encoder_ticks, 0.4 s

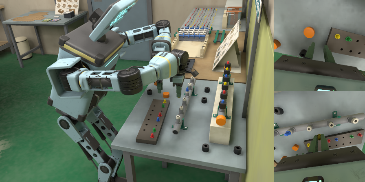R joints 123 14 -93 80 -82 91 -117, 540 -36 146, 0 -1 -100, 5 -100 1, 11. L joints 127 33 -106 122 92 -77 90, 398 113 75, 1 1 -100, 5 -100 0, 30. Torso joints 419. Base. Camera 773 -1207 855, -32 81 -49, 94 33 -8
3453,2206,993,2956,1112,3083,718,11,3488,2424,845,3435,3100,1169,3075,30,419,0,0,2048

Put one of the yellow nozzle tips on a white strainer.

3444,2118,993,2825,1103,3084,675,8,3479,2427,838,3453,3085,1175,3093,30,419,0,0,2048
